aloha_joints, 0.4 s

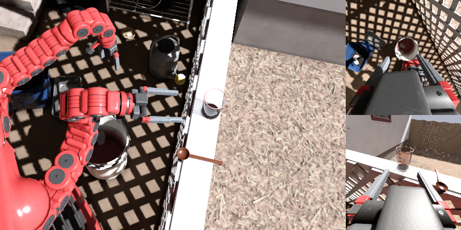R joints -30 30 -3 27 -69 -37 -18, 630 -167 1276, 86 -44 -24, -46 -89 0, 80. L joints 62 37 -30 5 22 -39 20, 638 301 918, 0 0 -100, 24 -97 1, 80. Torso joints 510. Camera 284 -531 2230, 30 32 -90, 83 -56 8
[1.086, 0.654, -0.516, 0.079, 0.382, -0.685, 0.341, 1.00, -0.527, 0.527, -0.052, 0.474, -1.208, -0.651, -0.322, 1.00, 0.510]

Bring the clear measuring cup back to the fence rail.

done
